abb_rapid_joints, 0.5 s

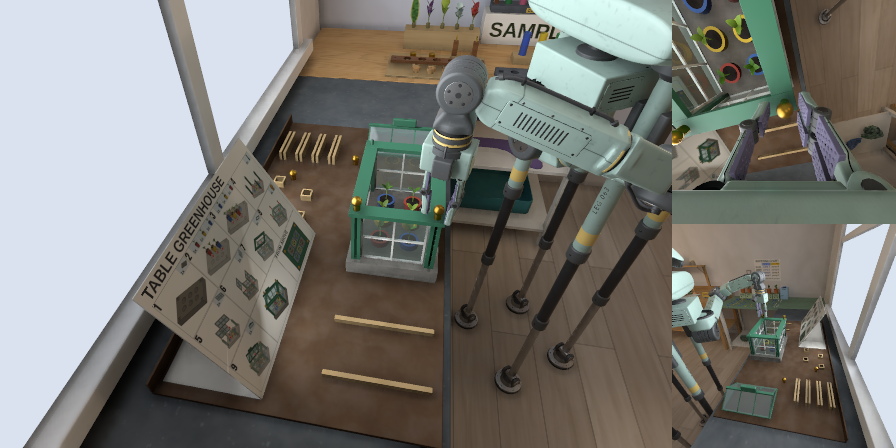R joints -84 107 61 115 -119 -107 -84, 570 141 214, 0 0 -100, -70 71 0, 36. Torso joints 618. Base. Camera 939 649 750, -22 -69 -69, -94 33 -2
MoveAbsJ [-84.4,107.2,61.2,115.3,-118.9,-106.9,-84.2], vmax, fine, tool0;
g_MoveTo 35.7;
Set_torso [618.2];
Set_base [0.0,0.0,0.0];

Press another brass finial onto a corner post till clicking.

MoveAbsJ [-83.8,109.8,59.7,112.4,-121.2,-108.2,-83.6], vmax, fine, tool0;
Set_base [0.1,0.0,0.0];
